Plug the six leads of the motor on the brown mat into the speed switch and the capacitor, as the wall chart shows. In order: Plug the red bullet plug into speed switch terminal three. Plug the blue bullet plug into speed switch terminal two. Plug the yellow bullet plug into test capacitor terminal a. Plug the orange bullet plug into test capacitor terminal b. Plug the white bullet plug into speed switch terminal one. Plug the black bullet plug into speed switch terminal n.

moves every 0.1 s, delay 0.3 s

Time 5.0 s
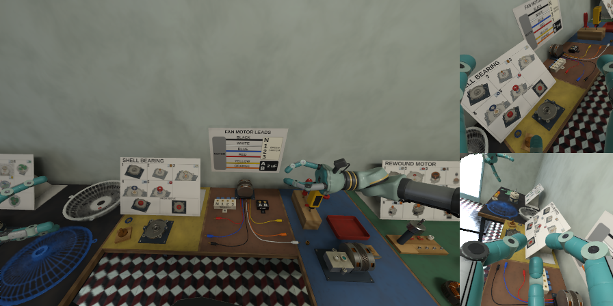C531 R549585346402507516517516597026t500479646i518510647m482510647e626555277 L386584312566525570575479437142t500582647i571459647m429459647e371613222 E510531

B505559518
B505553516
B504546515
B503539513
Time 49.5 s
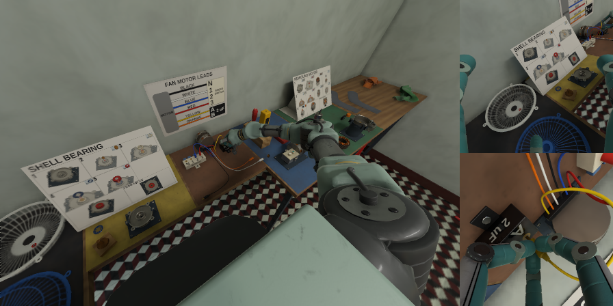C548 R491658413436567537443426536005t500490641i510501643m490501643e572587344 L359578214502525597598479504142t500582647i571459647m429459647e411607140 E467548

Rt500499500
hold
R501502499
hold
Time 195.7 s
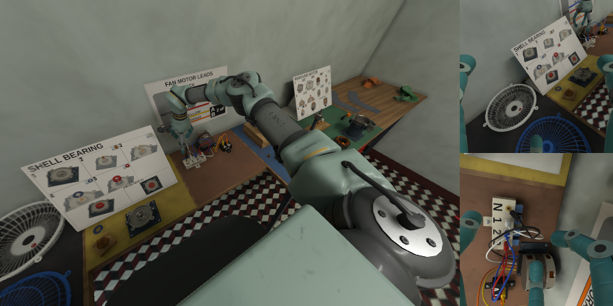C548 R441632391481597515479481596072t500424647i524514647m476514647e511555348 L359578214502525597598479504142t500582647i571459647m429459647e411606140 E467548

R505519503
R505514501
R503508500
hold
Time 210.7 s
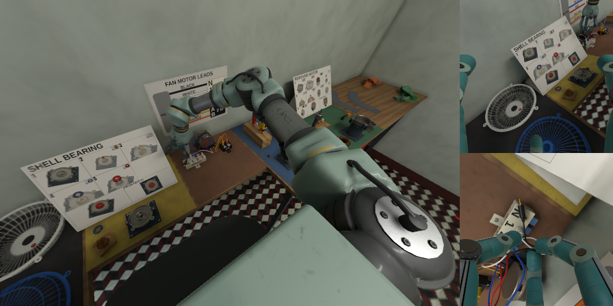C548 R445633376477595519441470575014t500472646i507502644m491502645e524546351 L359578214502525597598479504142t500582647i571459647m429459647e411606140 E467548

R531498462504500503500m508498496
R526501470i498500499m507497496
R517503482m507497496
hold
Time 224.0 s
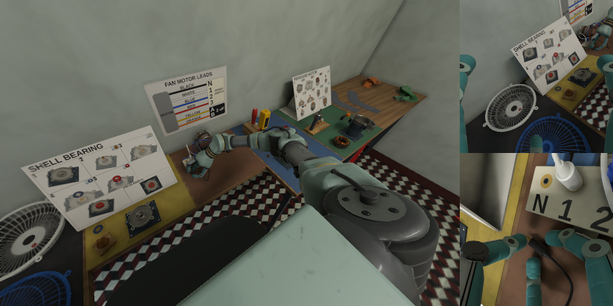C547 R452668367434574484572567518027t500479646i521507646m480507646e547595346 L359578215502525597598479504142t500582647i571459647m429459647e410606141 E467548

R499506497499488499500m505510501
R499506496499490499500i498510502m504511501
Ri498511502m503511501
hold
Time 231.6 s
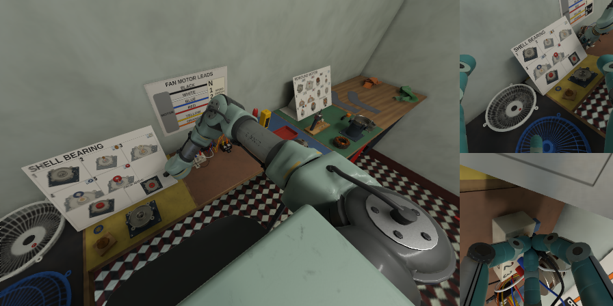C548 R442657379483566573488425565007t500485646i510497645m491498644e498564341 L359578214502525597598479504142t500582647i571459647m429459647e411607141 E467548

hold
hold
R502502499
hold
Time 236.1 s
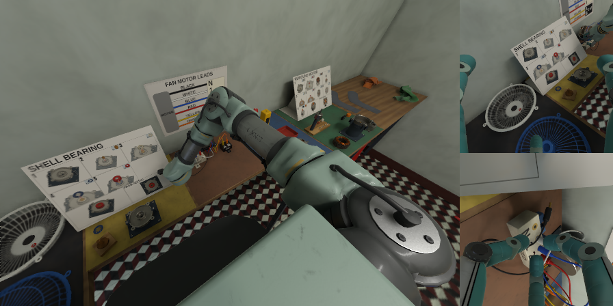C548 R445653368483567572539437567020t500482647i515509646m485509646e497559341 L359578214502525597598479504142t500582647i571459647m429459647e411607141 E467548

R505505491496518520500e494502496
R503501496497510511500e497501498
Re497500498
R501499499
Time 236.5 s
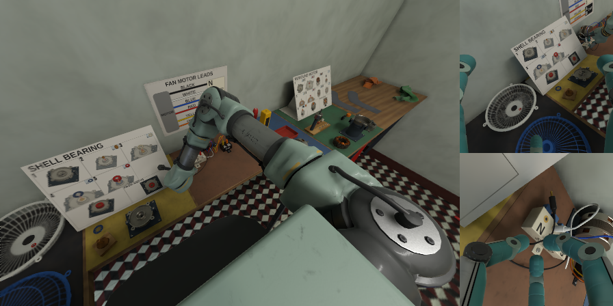C548 R447655363483567573573459555020t500482647i515509646m485509646e494558339 L359578214502525597598479504142t500582647i571459647m429459647e411606141 E467548

hold
hold
R501502503500505500500
R501505507500511500500
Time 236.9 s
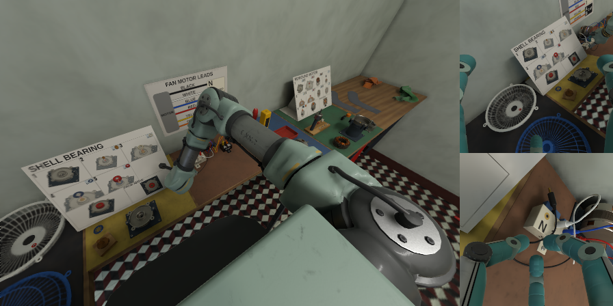C548 R447656363483567572576463553020t500482647i515509646m485509646e493558339 L359579214502525597598479504142t500582647i571459647m429459647e411607141 E467548

R501508511500516500500
R501509513500518500500
R501510513500517500500
R501510511500515500500
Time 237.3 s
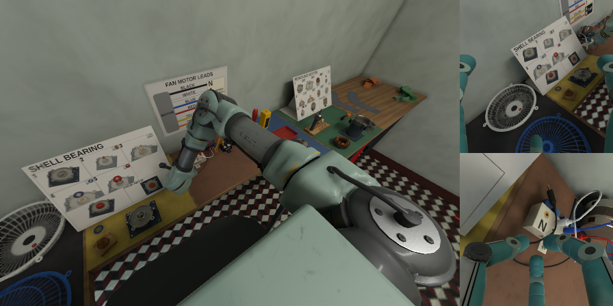C548 R447657365489567573581463546020t500482647i515509646m485509646e492561338 L359579214502525597598479504142t500582647i571459647m429459647e411607141 E467548

R501509508500510500500
R502507505
R502504503
R502502501
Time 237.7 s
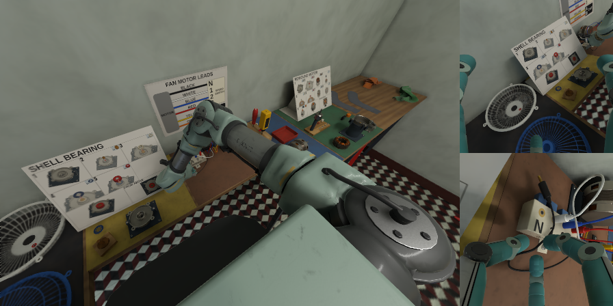C548 R448661369502567574587463531020t500482647i515509646m485509646e490567335 L359579214502525597598479504142t500582647i571459647m429459647e412607141 E467548

hold
hold
hold
Rt500504501i497498500m503498500
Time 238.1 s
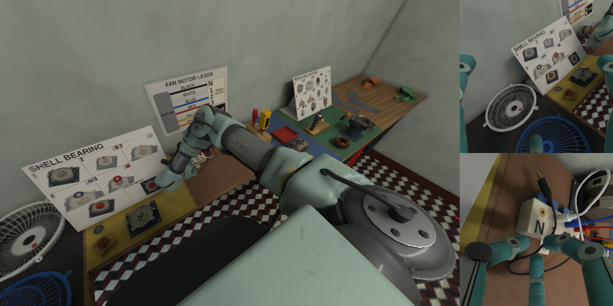C548 R448662369503567574588462530020t500482647i515509646m485509646e490568335 L359579214502525597598479504142t500582647i571459647m429459647e412607141 E467548

hold
Rt500504501
Rt500505500i497498500m503498500
Rt500506499i497498500m503498500
Ri497498500m503498500
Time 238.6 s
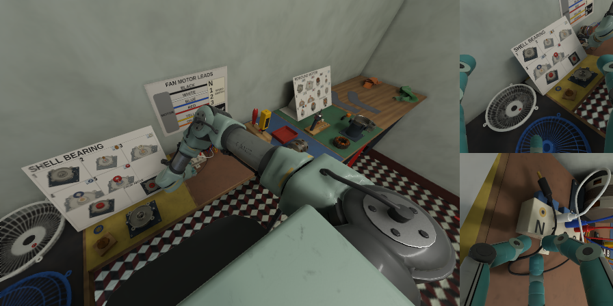C548 R448663369503567574588462530014t500485648i513507646m487508646e490568335 L359579214502525597598479504142t500582647i571459647m429459647e412607141 E467548

Rt500503499i497498500m503498500
Ri497498500m503498500
Rt500501500i497498500m503498500
Ri498499500m502499500
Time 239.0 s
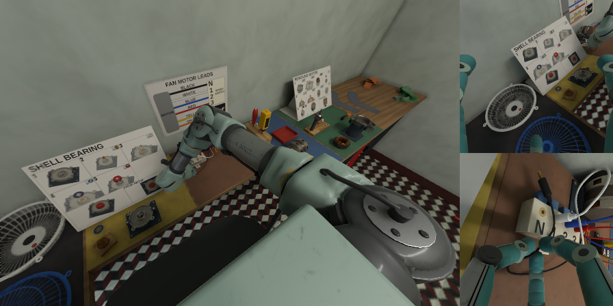C548 R448663369503567574588462530005t500491647i510506647m490506647e490568335 L359579214502525597598479504142t500582647i571459647m429459647e412607141 E467548

hold
hold
hold
hold
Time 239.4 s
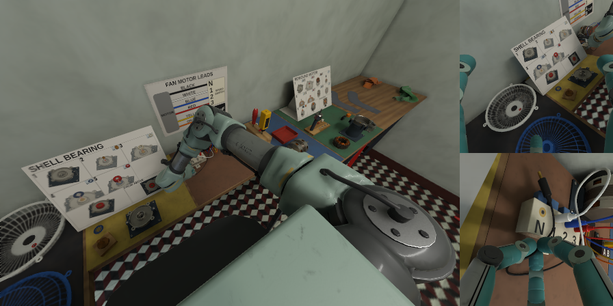C548 R448662369503567574588462530003t500491647i509504647m492504647e490568335 L359579214502525597598479504142t500582647i571459647m429459647e412607141 E467548

hold
hold
R501492500501499500500
R501485501501497500500
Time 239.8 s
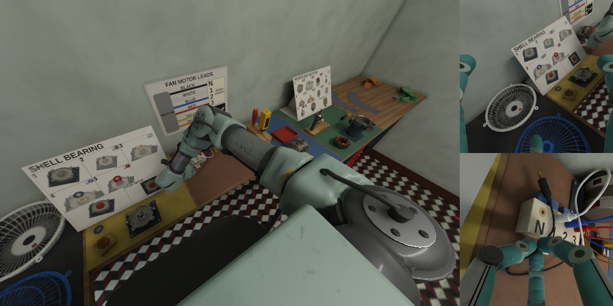C548 R448662369503567574588462530003t500492647i509505647m492504647e490568335 L359579214502525597598479504142t500582647i571459647m429459647e412607141 E467548

R501477502501494500500
R502473503501491501500
R503470503502489501500
R504471502502488501500
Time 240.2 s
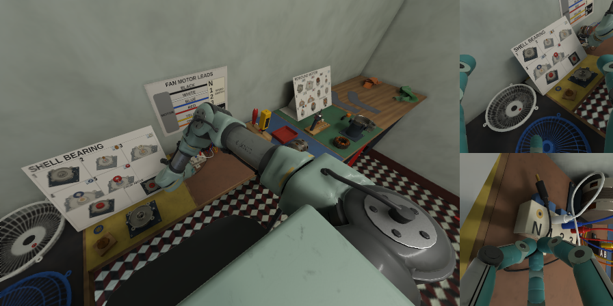C548 R448659370501566575587462532002t500492647i509504647m492504647e490565336 L359579214502525597598479504142t500582647i571459647m429459647e412607141 E467548

R504474500502489500500
R505479499502491500500
R504486498501494500500
hold
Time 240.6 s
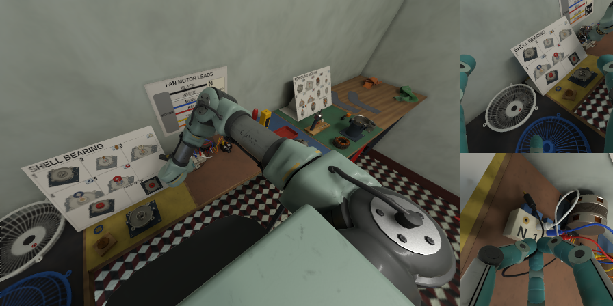C548 R448650371492565576583462542002t500492647i509504647m492504647e494556339 L359579214502525597598479504142t500582647i571459647m429459647e412607141 E467548

hold
hold
hold
hold
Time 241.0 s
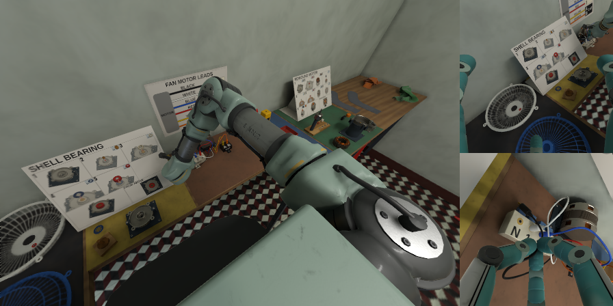C548 R448647370488564576580462546002t500492647i508504647m492504647e495553340 L359579214502525597598479504142t500582647i571459647m429459647e412607141 E467548

hold
R502494499500501500500
R504489499500502500500
R506485498499502500500
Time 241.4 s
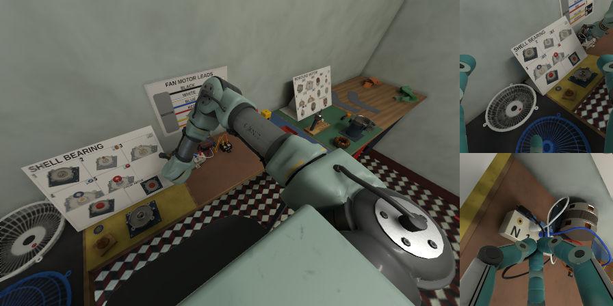C548 R448647370488564576580462546002t500492647i508504647m492504647e495553340 L359579214502525597598479504142t500582647i571459647m429459647e412607141 E467548

R509485497498503500500
R511489496498504500500
R513494494497505500500
R514501494497506499500
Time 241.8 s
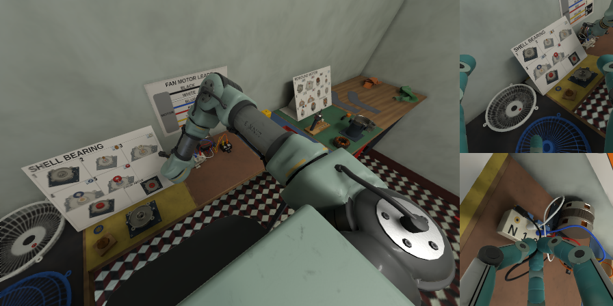C548 R450644370489565575581462544002t500492647i508504647m492504647e496549340 L359579214502525597598479504142t500582647i571459647m429459647e412607141 E467548

R513507494497506499500
R512513493497507500500
R511517492497507500500
R511519490498507500500
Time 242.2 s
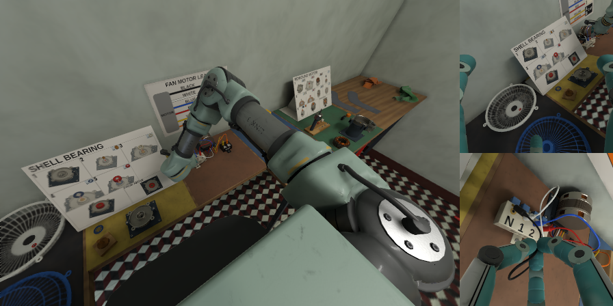C548 R453644368494567574583463541002t500492647i508504647m492504647e497548341 L359579214502525597598479504142t500582647i571459647m429459647e411607141 E467548

R511520490499506500500
R511519490500506500500
R510517490500506500500
R507511493
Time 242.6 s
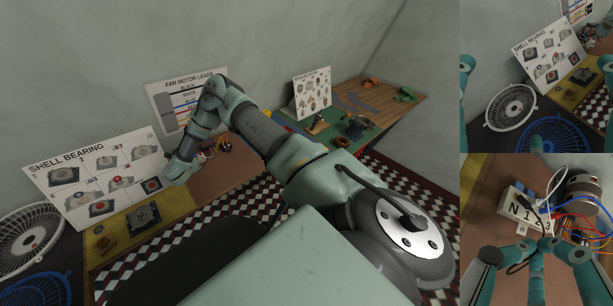C548 R457650365500569572586463536002t500492647i508504647m492504647e497553340 L359579214502525597598479504142t500582647i571459647m429459647e411607141 E467548

hold
hold
hold
R501499499
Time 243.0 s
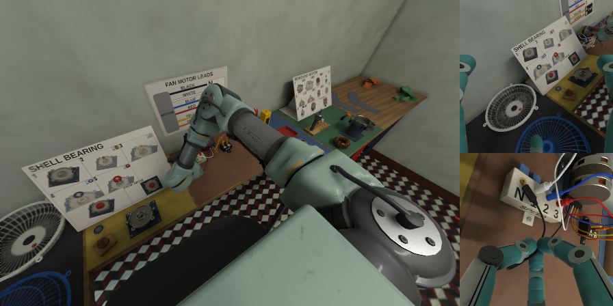C548 R459654363503569572588463531002t500492647i508504647m492504647e495557340 L359579214502525597598479504142t500582647i571459647m429459647e412607141 E467548

hold
hold
hold
hold
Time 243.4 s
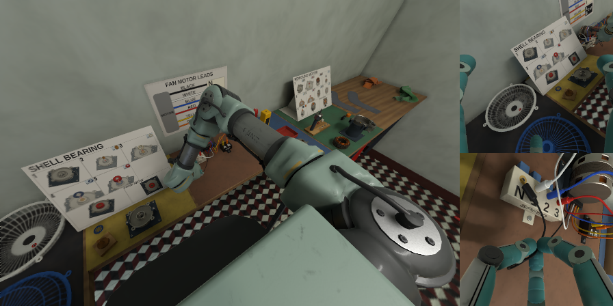C548 R459655363503569572588463531002t500492647i508504647m492504647e495557340 L359579214502525597598479504142t500582647i571459647m429459647e411607141 E467548

hold
hold
hold
hold
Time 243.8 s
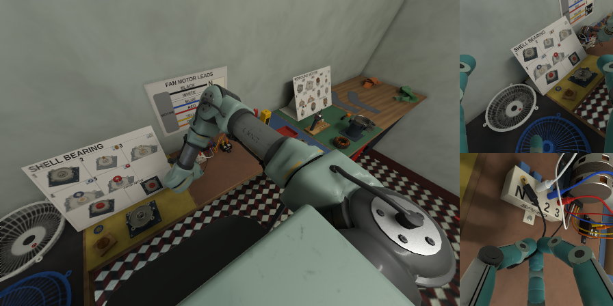C548 R459655363503569572588463531002t500492647i508504647m492504647e495557340 L359579214502525597598479504142t500582647i571459647m429459647e412607141 E467548

hold
hold
hold
hold
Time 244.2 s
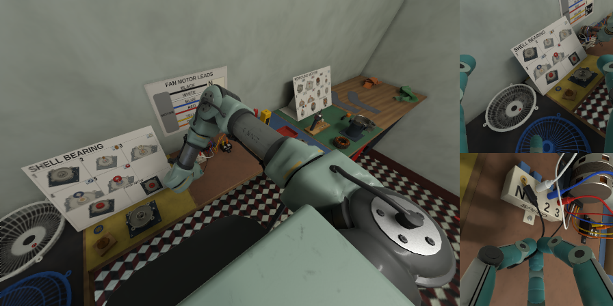C548 R459655363503569572588463531002t500492647i508504647m492504647e495557340 L359579214502525597598479504142t500582647i571459647m429459647e412607141 E467548

hold
hold
hold
hold
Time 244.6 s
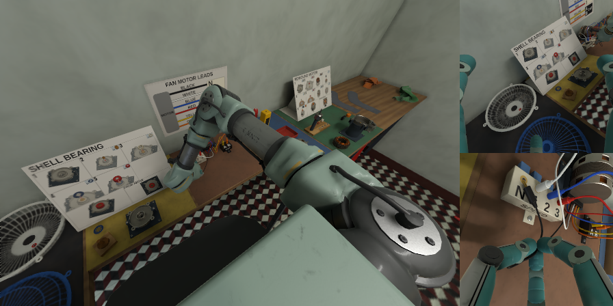C548 R459655363503569572588463531002t500492647i508504647m492504647e495557340 L359579214502525597598479504142t500582647i571459647m429459647e412607141 E467548

hold
hold
hold
hold
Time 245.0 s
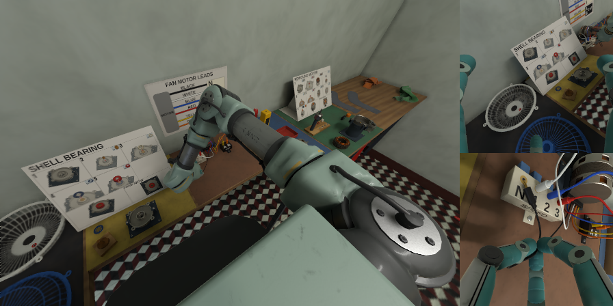C548 R459655363503569572588463531002t500492647i508504647m492504647e495557340 L359579214502525597598479504142t500582647i571459647m429459647e412607141 E467548

hold
hold
hold
R501502500
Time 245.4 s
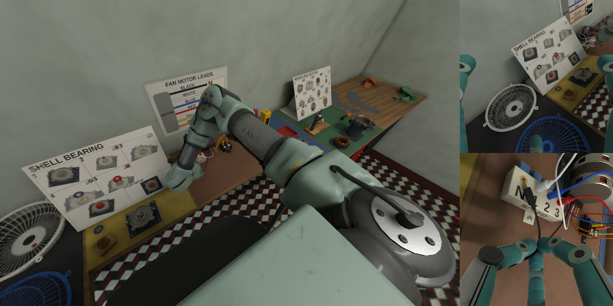C548 R459655363503569572588463531002t500492647i508505647m492504647e495557340 L359579214502525597598479504142t500582647i571459647m429459647e412607141 E467548

R501506500
R501509501
R502509501
R502506500
